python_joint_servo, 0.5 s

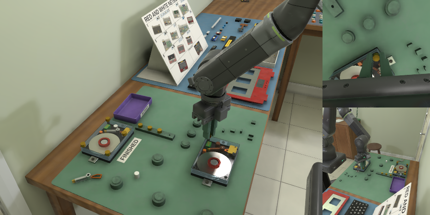R joints 0 35 103 0 43 -155, 470 -68 45, 0 0 -100, -44 -90 0, 13. Torso joints 409. Base. Camera 320 574 616, 35 -73 -59, -91 -42 -2
arm.servo_j([0.007, 0.608, 1.793, 0.002, 0.743, -2.697])
arm.gripper.move(0.013)
torso.move(0.409)
base.move(0.000, 0.000, 0.000)

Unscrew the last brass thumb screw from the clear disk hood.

arm.servo_j([0.008, 0.610, 1.793, 0.000, 0.742, -2.913])
arm.gripper.move(0.028)
